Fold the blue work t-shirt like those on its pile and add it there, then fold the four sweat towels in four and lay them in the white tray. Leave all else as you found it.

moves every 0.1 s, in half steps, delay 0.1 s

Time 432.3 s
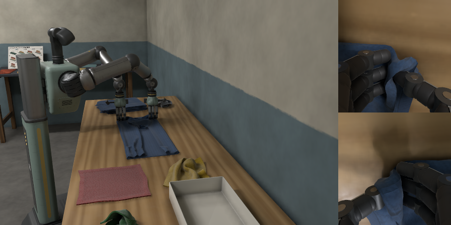C517 R471665763501600495522495403004t500493640i523511644m500514644r477512644e446564701 L418665752502600494478506597003t500507640i523487644m500486644r477486644e375562809

R500504496t500506498i500497500m500493499r500496500 L500504496t500495498i500504500m500505499r500504499
R500506496 Lt500494498m500505499r500504499
Rt500507497i500497499m500493498r500496499 L499506498i500503499m500505499
Rm500493498r500496499 Lm500506499r500503500
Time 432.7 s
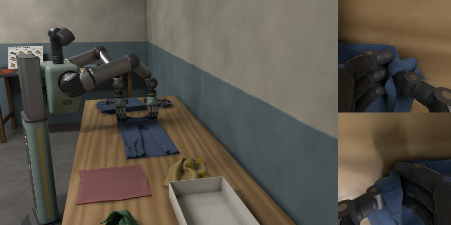C517 R471664762501600495523495403002t500493641i523508644m500513645r477510644e446563701 L418665752502600495478506597001t500506640i523490644m500487645r477490644e376562809

Lt500493498i500503500
Li500503500r500503500
Ri500499500 Lm500507498
Rt500508497 Lt500492497i500504499r500504499
Lm500508498
Rm500492498
Ri500498500r500497499 Lt500492496
Rr500496499 Li500504499
R500506496 L497506499m500509498r500503499
R501500494t500508496m500491498 L498500497
R502492492503500501500i500498499e510502486 L500492496503500501500t500491496
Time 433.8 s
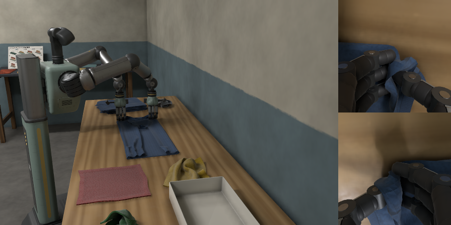C517 R471664762501600495523495403002t500493641i523506644m500513645r477508644e446563700 L418665752502600494478506597001t500505641i523492645m500487646r477492644e375562809

R502480489t500509496e514500477 L502480492504500502500r500503499
R501470487506500501500r500497499 L501470487506500501500i500503499
R502460484506500501500 L501460483506500501500t500491496i500503499m500510497r500503499
R503454479506500501500m500490496 L504454481506500501500
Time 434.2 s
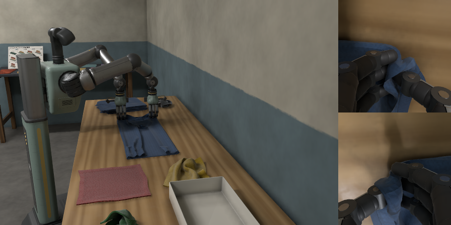C517 R472660761501600498523497403001t500494641i523505644m500513646r477507644e448562696 L418661750501600497478503597000t500505642i523494644m500487646r477494644e376559806

R505452478r500497499 L505454478506500501500t500491496
R505454475i500498499 L507454474
R506456472 L506456472501500502500t500490495m500511496
R508458471 L506458472i500502500r500502500
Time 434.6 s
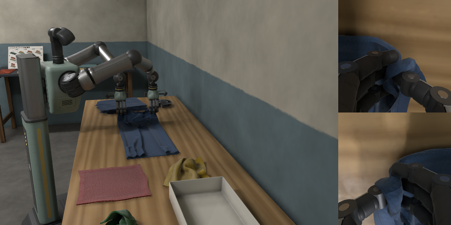C517 R473650756500600500523500403001t500494641i523505644m500513646r477506644e449556688 L420651745500600500478500598000t500504642i523496644m500486647r477495644e377553801

R506460470i500498500m500490497 L506460470
R505460468 L507460467m500512496e502472470
R507460467t500509496e495470470 L506460465r500503499e498460463
R508460464r500497499e492470469 L508460464t500490495e493456459
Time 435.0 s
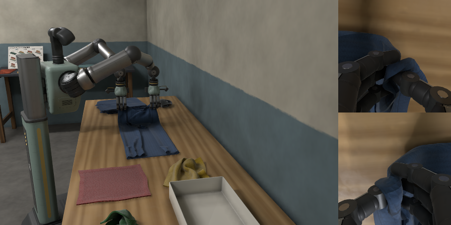C517 R474641749500600500523500403001t500494641i523505644m500513647r477506644e449550681 L421642739499600500478500597000t500504642i523497644m500486647r477495644e378548795

R506460465m500489496e495474470 L509462466e495466463
R508460464i500498499e495478470 L509462466i500501499
R507462467t500509496r500497499e494478473 L509462466
R507462467 L507462467
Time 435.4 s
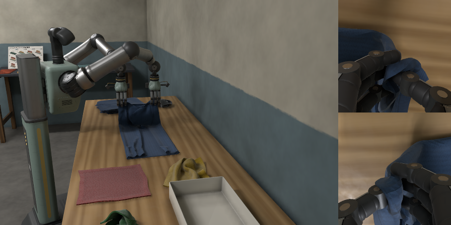C517 R476632742500600500523500403001t500495642i523504644m500513647r477506644e448544674 L423633731499600500478500598000t500504642i523497644m500486647r477496644e377540786

R509460466 L506460465
R507462467m500488496r500497499 L506464465
R506464465 L508462464e493474459
R508464464 L509462466e485466455
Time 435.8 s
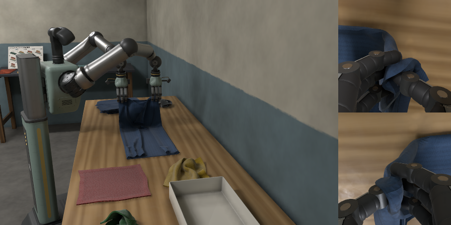C517 R478624734500600500523500403001t500495642i523504644m500513647r477505644e447540667 L425624724499600500478500597000t500504642i523498643m500486647r477496644e377536779

R508462464r500496499 L509464466e488472455
R509464466t500510495i500498499e484476479 L508466464
R506470470e484478482 L508470468499500498500
R504476473i500497499 L505474475
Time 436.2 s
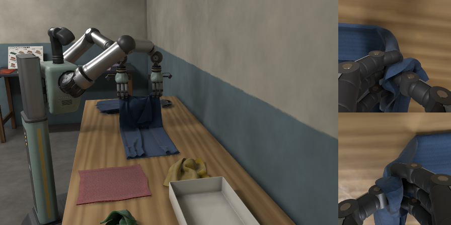C517 R481616726500600500523500403001t500495642i523504644m500513647r477504644e444535661 L428616716499600500478499597000t500504642i523498643m500486647r477496644e375530769

R504480481 L502480482
R502486489 L501486487
R500494493m500487495 L500494493
hold
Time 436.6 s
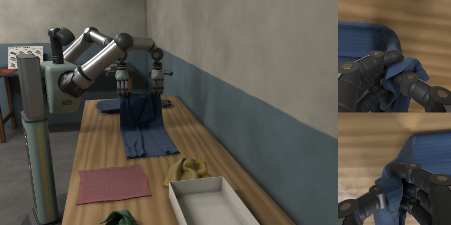C517 R482612722500600500523500403001t500495642i523503643m500513647r477504644e442533659 L429612711500600500478500597000t500504642i523498643m500486647r477496644e375529764

hold
R497498502
hold
hold
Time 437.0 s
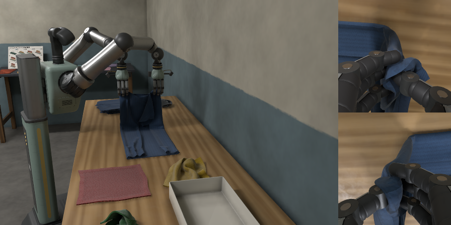C517 R482612721500600500523500403001t500495642i523502643m500513647r477504644e442533658 L429612711500600500478500597000t500504642i523498643m500486647r477496644e375529764

R497500502 L496500500
hold
L497500502
hold
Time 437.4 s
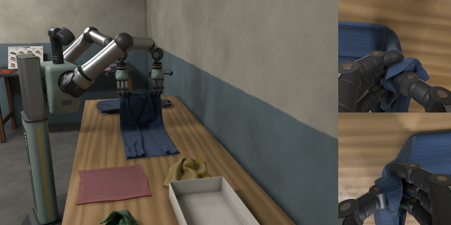C517 R482611722500600500523500403001t500495642i523502643m500513647r477504644e442533659 L429612711500600500478500597000t500504642i523498643m500486647r477496644e375529764

hold
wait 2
B500499500
B497492500
B492478501
